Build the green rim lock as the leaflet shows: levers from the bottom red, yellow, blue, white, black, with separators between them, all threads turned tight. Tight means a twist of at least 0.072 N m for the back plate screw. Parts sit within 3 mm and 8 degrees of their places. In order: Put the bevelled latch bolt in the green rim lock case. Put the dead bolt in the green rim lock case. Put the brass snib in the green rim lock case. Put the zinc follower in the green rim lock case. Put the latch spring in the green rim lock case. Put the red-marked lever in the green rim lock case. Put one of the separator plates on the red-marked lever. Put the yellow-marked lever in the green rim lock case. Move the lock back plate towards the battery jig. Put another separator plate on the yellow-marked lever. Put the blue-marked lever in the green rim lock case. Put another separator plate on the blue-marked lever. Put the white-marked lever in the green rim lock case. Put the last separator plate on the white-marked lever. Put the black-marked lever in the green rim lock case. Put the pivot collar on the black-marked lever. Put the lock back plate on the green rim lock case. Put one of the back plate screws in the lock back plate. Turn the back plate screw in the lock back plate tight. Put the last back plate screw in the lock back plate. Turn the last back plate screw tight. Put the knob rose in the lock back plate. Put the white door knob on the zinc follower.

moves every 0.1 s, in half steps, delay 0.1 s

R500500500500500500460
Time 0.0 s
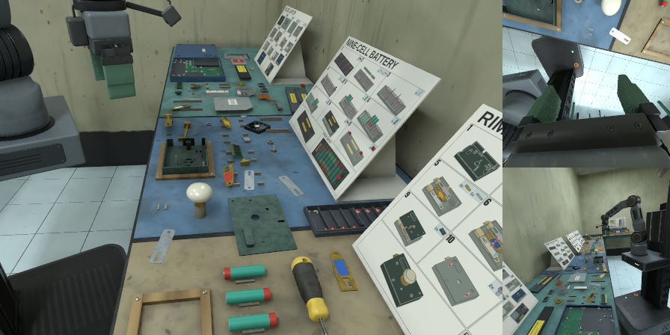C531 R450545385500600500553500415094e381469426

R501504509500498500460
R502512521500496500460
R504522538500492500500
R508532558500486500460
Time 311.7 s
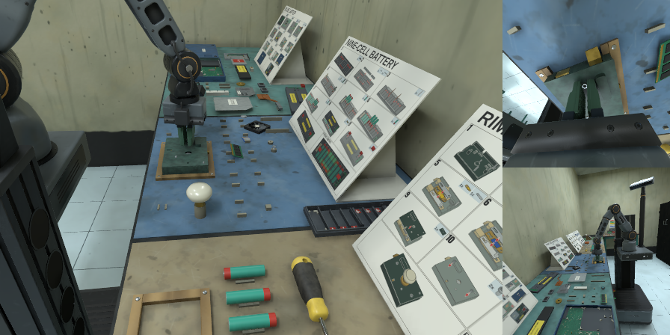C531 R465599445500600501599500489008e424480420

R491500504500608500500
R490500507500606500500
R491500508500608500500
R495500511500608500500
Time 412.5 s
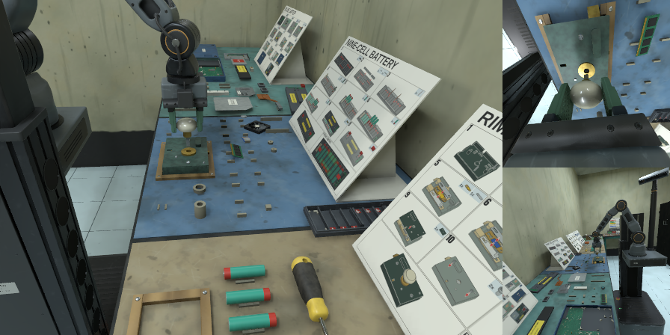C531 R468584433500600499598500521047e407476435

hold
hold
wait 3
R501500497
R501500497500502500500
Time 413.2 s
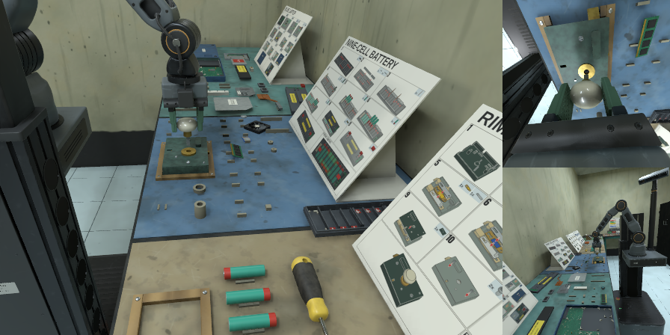C531 R469584433500600500598500521047e407476435

R501500497
R500502500
R500502500
R500502500
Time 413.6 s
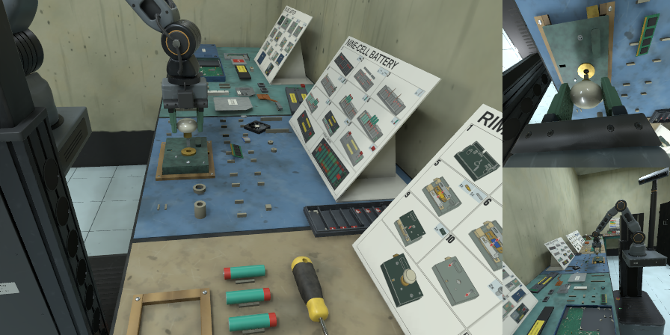C531 R469584432500600500598500520047e407476435

R500504500
R500504500
R500508500
R500512500
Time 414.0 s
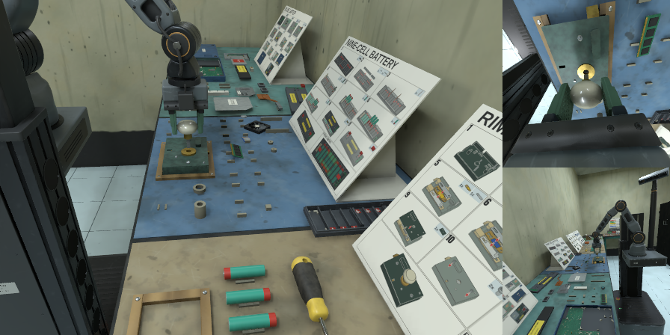C531 R469585432500600500598500520047e408477435

R500514500
R500512500
R500508500
R500502500
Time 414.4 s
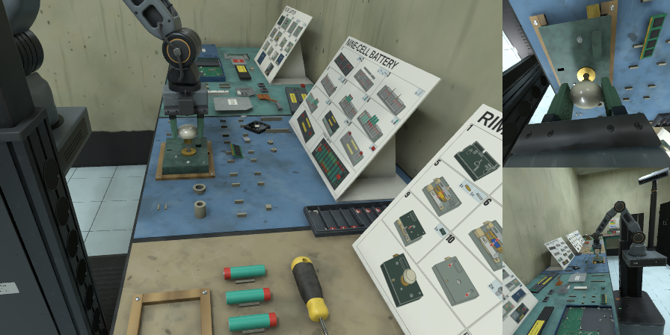C531 R469588432500600500598500520047e410478435

hold
hold
R500502500503500505500
R502506499507500510500
R503504498507500510500
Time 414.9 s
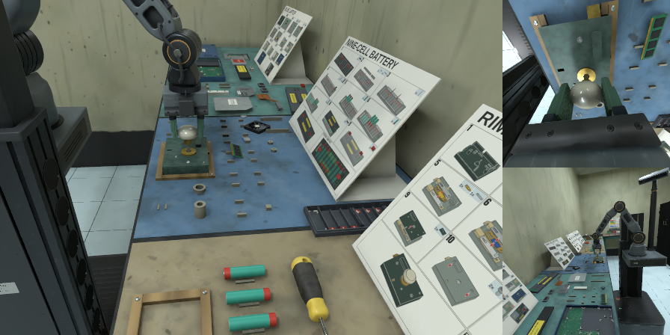C531 R469589432498600501598501521047e411478435

R502502499507500510500
R500504500
R502506499501500502500
hold
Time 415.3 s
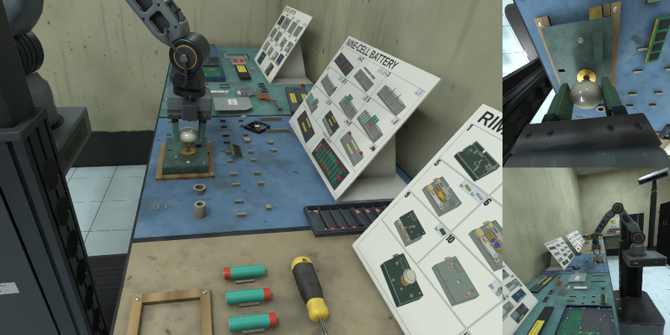C531 R469590432492600505598507521047e414480434

R502500499
hold
R503500498
R503500498499500498500
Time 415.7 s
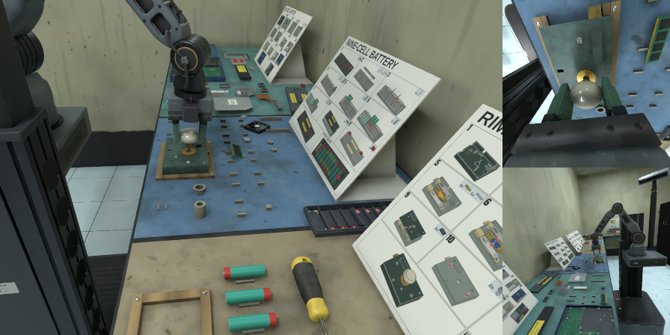C531 R470590432492599505598507521047e415481434

R503500498497500495500
R502498499494500492500
R499498503495500489500
R498500501495500489500
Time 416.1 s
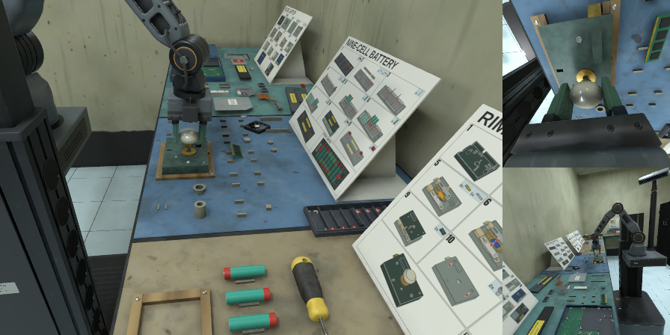C531 R469591432494600504598505521047e414480434

R497500502493500490500
hold
R497502502
R498502501
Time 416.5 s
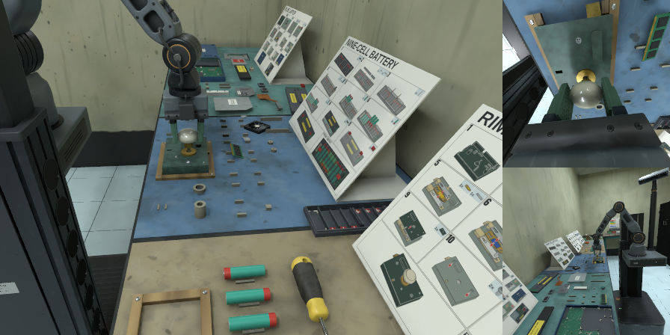C531 R469591432500600500598500520047e412479435

hold
hold
R500506500500502500500
R500512500500504500500
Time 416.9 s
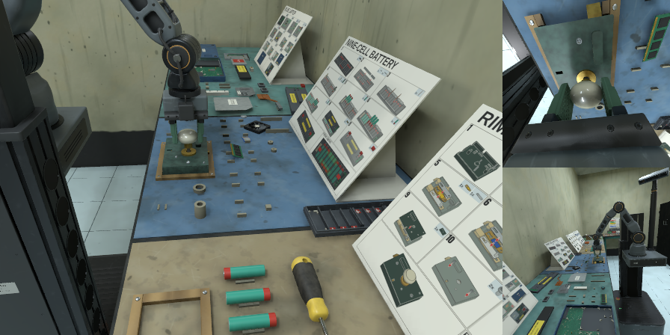C531 R469591432500600500598500520047e412479435

R500514500500506500500
R500514500500506500500
hold
hold
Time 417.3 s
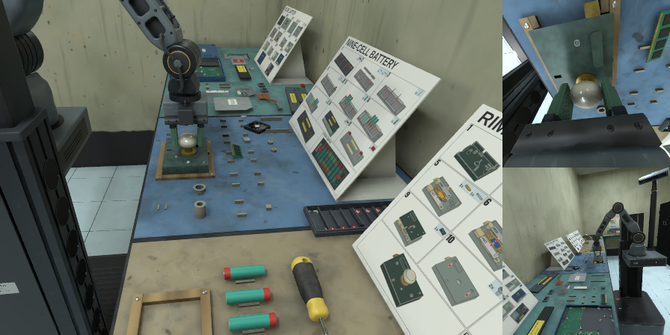C531 R469594432500600500599500517047e414480435

hold
hold
R500502500500500500510
hold
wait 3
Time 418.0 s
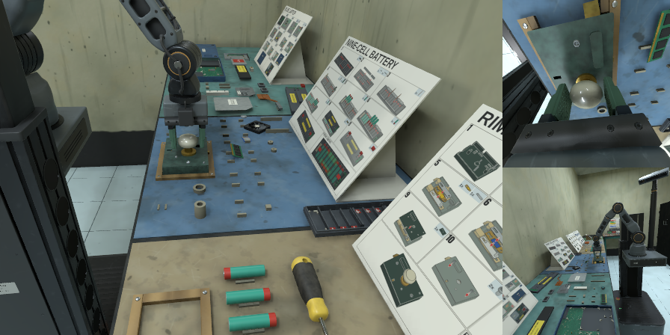C531 R469594432500600500599500516057e414480435

hold
R500494500
R500482500
R500464500
R500446500
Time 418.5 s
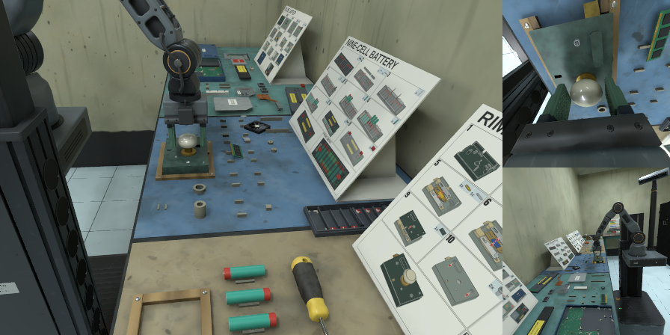C531 R469593432500600500599500516057e413479435

R500436500
R500434500
R500434500
R500436500
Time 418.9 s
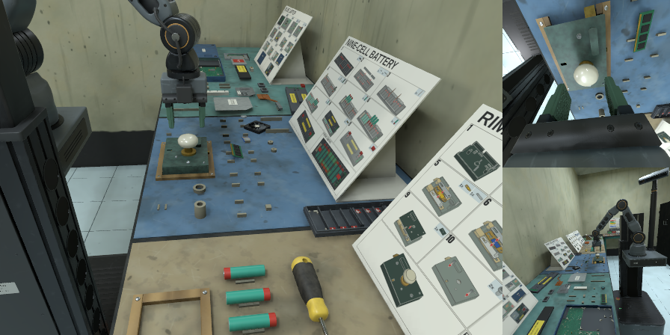C531 R469579432500600500599500516057e404475435

R501448502
R501466502
R500482500
R500492500
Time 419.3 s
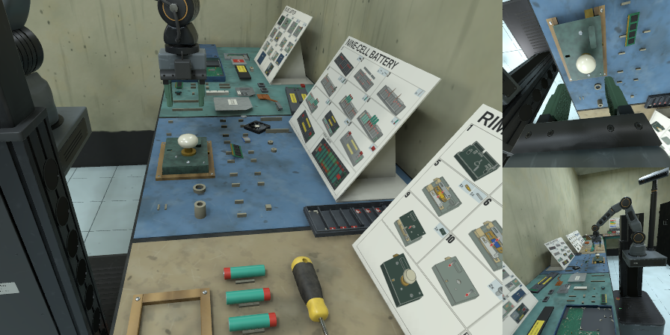C531 R469568432500600500599500516057e398472436

hold
hold
hold
hold
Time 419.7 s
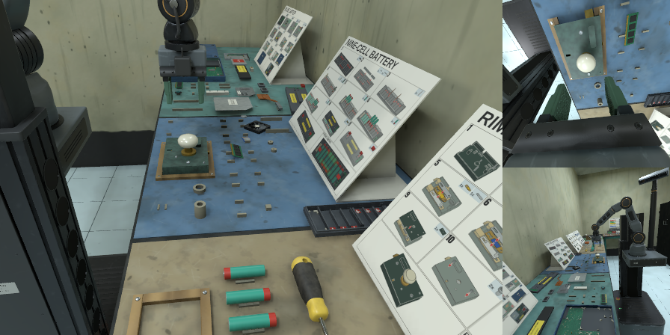C531 R469567432500600500599500516057e397472436

hold
hold
hold
hold
